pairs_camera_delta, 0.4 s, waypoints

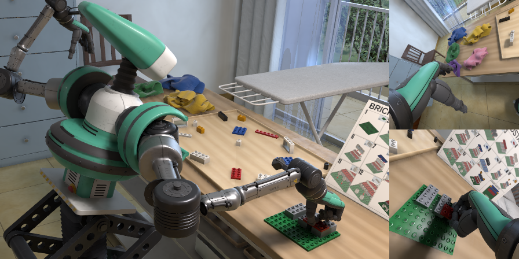R 326 252 1227, -3 92 40, 81 -21 55, 0, tips 18 41 102, 20 54 104, 6 43 72, -10 40 64, -21 39 57. L -423 -285 1731, -7 92 38, -46 31 -83, 96, tips 15 12 123, 21 -106 124, 4 -106 125, -13 -107 122, -28 -104 102. Base. Camera 719, 5 -92 -39

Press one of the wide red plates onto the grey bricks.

R: position x=-1 y=-7 z=-4 rotation rx=-0.2 ry=-0.5 rz=+0.9 thumb thumb_x=+1 thumb_y=+0 thumb_z=+2 index index_x=-1 index_y=+0 index_z=+2 middle middle_x=+0 middle_y=+0 middle_z=-2 ring ring_x=+0 ring_y=+0 ring_z=-1 little little_x=+0 little_y=+0 little_z=-1 | L: position x=+2 y=-1 z=-1 rotation rx=+0.1 ry=+0.0 rz=+0.1 | base forward=+0 left=+0 turn_left=+0.0
